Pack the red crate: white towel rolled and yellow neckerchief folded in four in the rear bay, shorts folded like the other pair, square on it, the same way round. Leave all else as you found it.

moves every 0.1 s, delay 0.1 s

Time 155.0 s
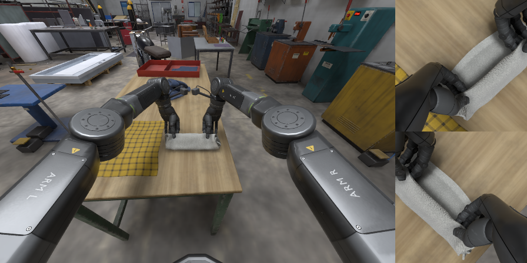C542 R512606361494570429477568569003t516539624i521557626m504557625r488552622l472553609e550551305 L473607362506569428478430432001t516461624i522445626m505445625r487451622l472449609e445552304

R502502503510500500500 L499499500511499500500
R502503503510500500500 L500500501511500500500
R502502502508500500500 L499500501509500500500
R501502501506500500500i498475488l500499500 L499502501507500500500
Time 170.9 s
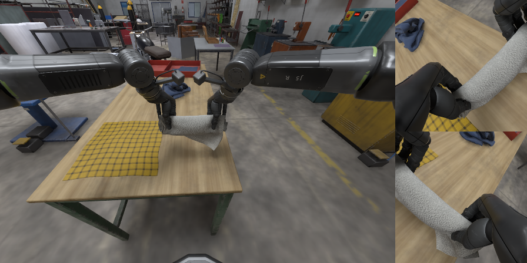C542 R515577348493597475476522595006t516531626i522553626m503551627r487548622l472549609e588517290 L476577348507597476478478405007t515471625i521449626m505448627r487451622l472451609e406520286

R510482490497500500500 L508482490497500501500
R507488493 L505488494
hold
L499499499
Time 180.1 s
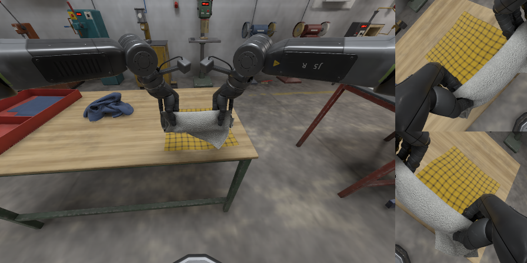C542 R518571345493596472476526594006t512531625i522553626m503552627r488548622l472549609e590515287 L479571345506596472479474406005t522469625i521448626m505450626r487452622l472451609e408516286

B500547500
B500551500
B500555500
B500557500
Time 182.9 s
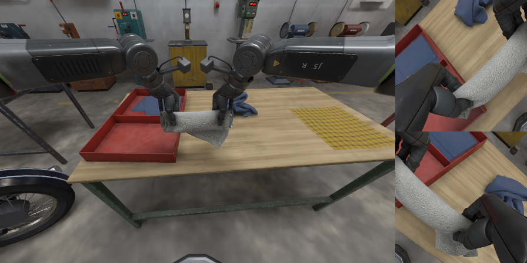C542 R518571345493596472476526594006t512531625i522553626m503552627r488548622l472549609e591515287 L479571345506596472479474406005t522469625i521448626m505450626r487452622l472451609e408516286

B500559500
B500555500
B500552500
B500549500
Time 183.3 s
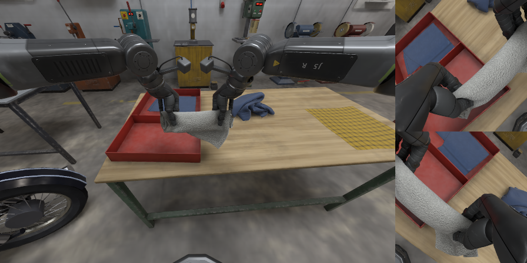C542 R519571345494596472476526594006t512531625i522553626m503552627r488548622l472549609e591515287 L479571345507596472479474406005t522469625i521448626m505450626r487452622l472451609e409516286

B500546500
B500543500
B500540500
B500536500
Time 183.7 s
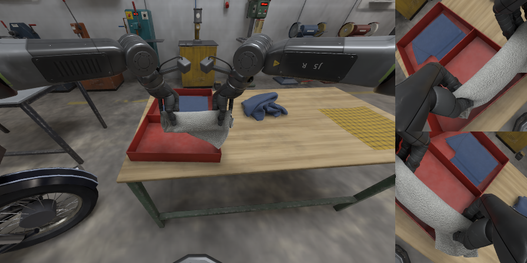C542 R519571345493596472476526594006t512531625i522553626m503552627r488548622l472549609e591515287 L479571345507596472479474406005t522469625i521448626m505450626r487452622l472451609e409516286

B500532501
B500529500
B500526500
B500521500
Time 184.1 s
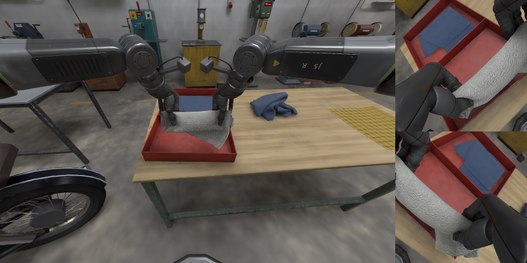C542 R519571345493596472476526594006t512531625i522553626m503552627r488548622l472549609e591515287 L479571345507596472479474406005t522469625i521448626m505450626r487452622l472451609e409516286

B500517500
B500513500
B500509500
B500504500
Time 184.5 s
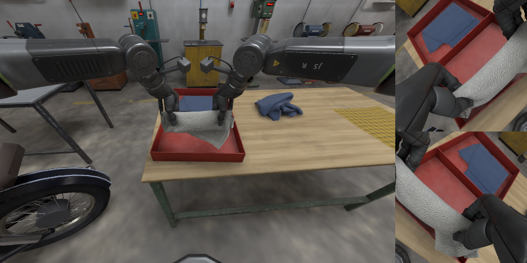C542 R519571345494596472476526594006t512531625i522553626m503552627r488548622l472549609e591515287 L479571345507596472479474406005t522469625i521448626m505450626r487452622l472451609e408516286

hold
hold
hold
hold
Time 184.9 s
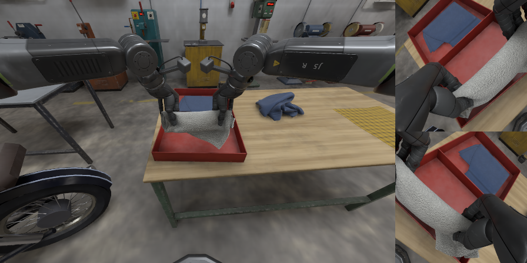C542 R519571345493596472476526594006t512531625i522553626m503552627r488548622l472549609e591515287 L479571345506596472479474406005t522469625i521448626m505450626r487452622l472451609e408516286

hold
R500499499 L500499499
R500499499 L500499499
R501500502502500500500 L500500502502500500500
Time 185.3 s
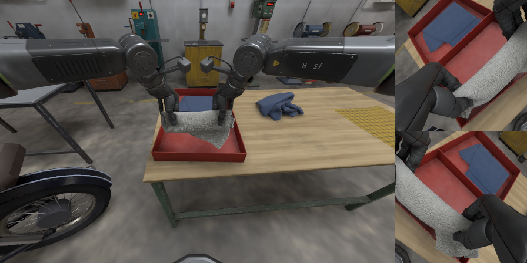C542 R519571345493596472476526594006t512531625i522553626m503552627r488548622l472549609e591515287 L479571345506596472479474406005t522469625i521448626m505450626r487452622l472451609e409516286

R501503513506500500500 L500502513506501500500
R502506523510501500500 L501505524510501500500
R502508528513502500500 L502508529512501499500
R503507529513502500500 L502508530513501499500
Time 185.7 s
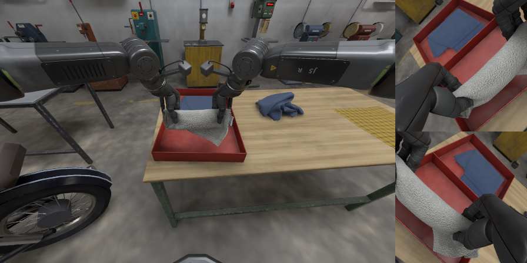C542 R519573352493598481477517596006t512531625i522553626m503552628r488549622l472549609e591516288 L480573352506598481478483404005t522468625i521447626m505450626r487452622l472451609e409518287

R502507528514501500500 L501507530514501499500e505506506
R502508527513501500500r501495497 L501508528513501500500e506504505
R501512524513501500500m503482490 L501511524512501500500m501515492
R501515522512501499500 L500514521511500500500
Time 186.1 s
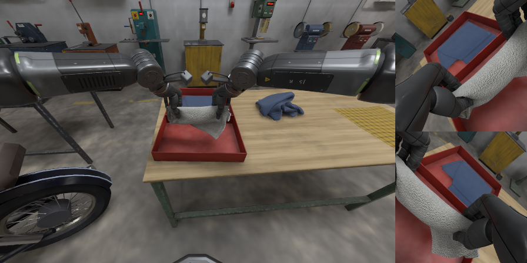C542 R520577364493600498478501598006t512532625i522553627m503552628r488549622l472549609e589518290 L480577364506600498477499403005t522468625i521447627m505450626r487452622l472451609e411520289

R501517520511500499500e494506506 L499517521512500500500
R500517520511500500500 L499517520511500500500
R501516520511500500500 L500517519511500499500
R501517519511501500500 L500517519511500499500
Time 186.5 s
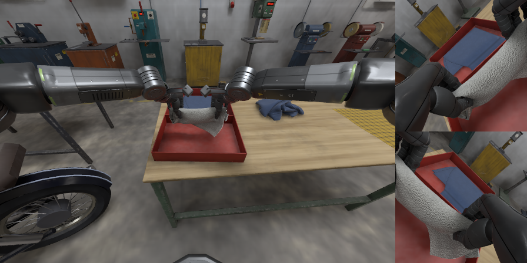C542 R520584373494599512478487597006t513532625i522554627m503553628r488549622l472549609e587521292 L480584373506599512476513404004t522467625i521446627m502451627r487452622l472451609e413523291

R501517519511500500500 L500517520511500500500
R500515517510500500500 L500515517510500500500
R501509510 L500509510i496530485
hold
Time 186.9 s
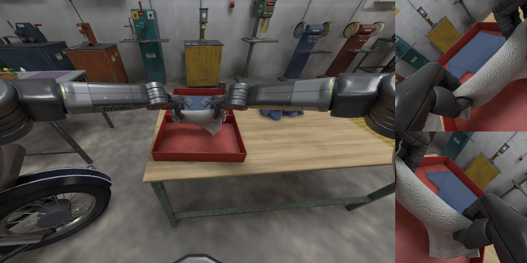C542 R520590380494597525478474594006t513532625i522554627m503553628r488549622l472549609e586526295 L481590381507597525476526406004t522467625i521446627m502450627r487452622l472451609e414529294

Li496530485
hold
hold
hold
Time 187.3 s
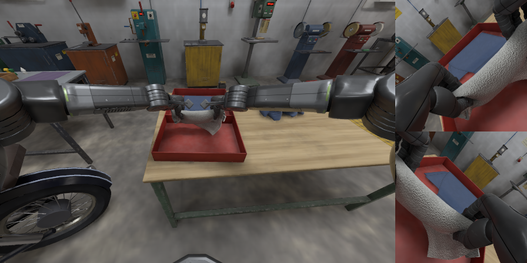C542 R520591381494596526478474594006t513532625i522554627m503553628r488549622l472549609e586527296 L481591381507596525476526406004t522467625i522446627m502450627r487452622l472451609e414530295

hold
hold
hold
R500500496502500500500 L500499496502500500500
R500501494503500500500 L500501494503500500500e497499498
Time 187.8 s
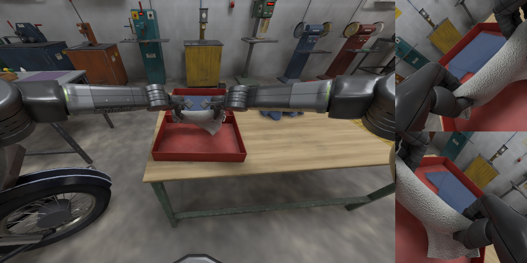C542 R520591381494596526478473594006t513532625i522554627m503553628r488549622l472549609e586527295 L481591381507596526477526406004t522467625i522446627m502450627r487452622l472451609e414530295

R500502492503500501500 L500502492503500500500
R500501492 L500501492502500500500
R500502490502500500500 L500502490
R500502488 L499502488501500500500
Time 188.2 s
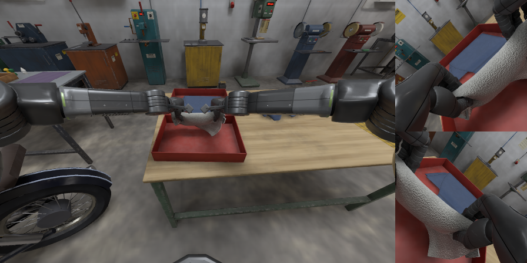C542 R520592378493596529478470593006t513532625i522554627m503553628r488549622l472549609e588528295 L481592379507596529477529407004t522467625i522446627m502450627r487452622l472451609e413530294

R500502487 L499502486
R500501487 L499501486
R500501487 L500502487
R500502486 L500502487
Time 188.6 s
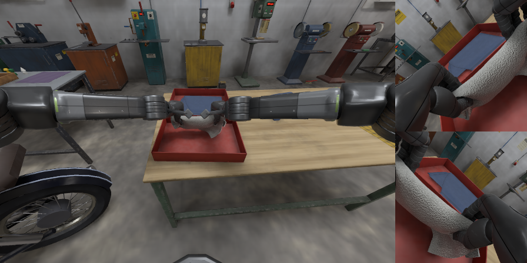C542 R520593374493595530478470593006t513532625i522554627m503553628r488549622l472549609e590528294 L480593374507595529477530408004t522467625i522446627m502450627r487452622l472451609e410530293

R500503486499500500500e502498498 L500503486499500500500
R500504485498500500500 L499503485498500500500e496497497
R500504485497500500500 L499504485498500500500
R500504485 L500504485498500500500
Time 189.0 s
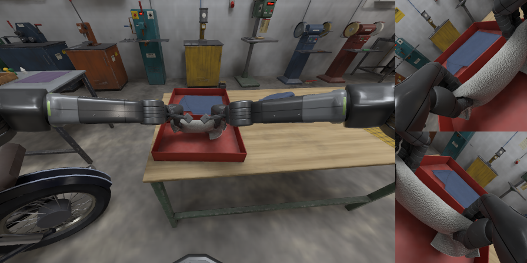C542 R520595368494596528478472593006t513532625i522554627m503553628r488549622l472549609e592527293 L480595368507596527477528407004t522467625i522446627m502450627r487452622l472451609e408530292

R501505485498501500500 L500505485498500500500
R500505486498501500500 L499504486498500500500
R500502491 L500503491
L500500496499500500500
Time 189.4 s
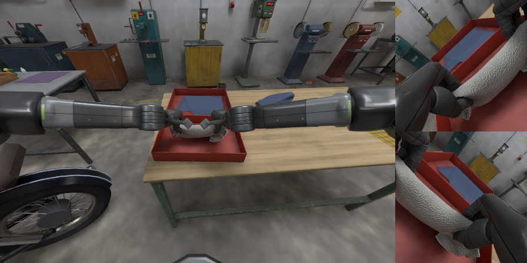C542 R519597363494597525479474594006t513532625i522554627m503553628r488549622l472549609e593527292 L480597363507597525477526406004t522467625i522446627m502450627r487452622l472451609e406530291

hold
hold
R500499499500500500500
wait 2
R499502493498500500500 L498502493498500500500
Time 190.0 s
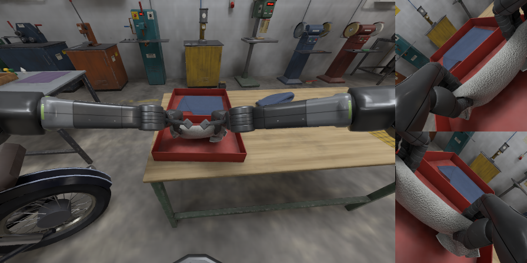C542 R520597362494597524479475594006t513532625i522554627m503553628r488549622l472549609e593527292 L480597363507597524477525406004t522467625i522446627m502450627r487452622l472451609e406530291

R497505486496500500500 L496505487497500500500
R495506483495500500500 L494507483496500500500
R494506483495500500500 L493507483495500500500e493497496
R495507484493500500500 L494507484493501500500
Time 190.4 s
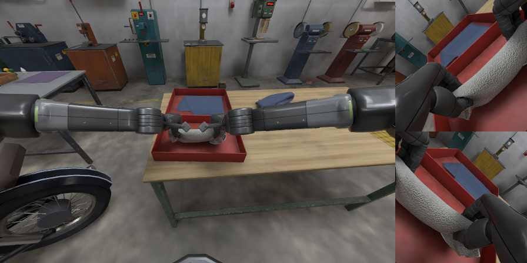C542 R518599357494598519478480596006t513532625i522554627m503553628r488549622l472549609e593527292 L479600358507598520477521405004t522467625i522446627m502451627r487452622l472451609e404531290

R496509485492500500500 L495507485491501500500
R496509487491500501500r501495498 L495509486490500500500
R495509487490500500500 L495508487490500500500
R496507489490500500500 L495507490490500500500
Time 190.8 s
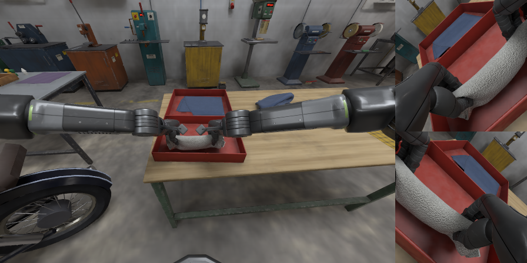C542 R516604352493599508478491597006t513532625i522553627m503552628r488549622l472549609e592527293 L477604352507599507477509403004t522468625i522447627m502451627r487452622l472451609e402530289

R497505491490500500500 L496505492490500501500
R498504493491501500500 L497505493491500501500
R499505494491501500500 L498505493491500500500
R498505493491500500500 L497506493491500500500e503499501
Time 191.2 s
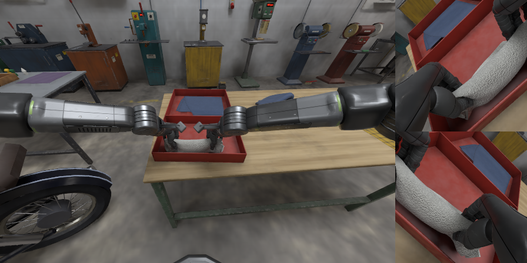C542 R515607348493600495479504598006t513532625i522553626m503552628r488549621l472549609e590527294 L475607349506600495476496403004t522468625i522447627m503451626r487453622l472451609e403529288

R498505494491500500500 L497505493491500500500
R499502495e496501502
Re499499500
L500498499499500500500
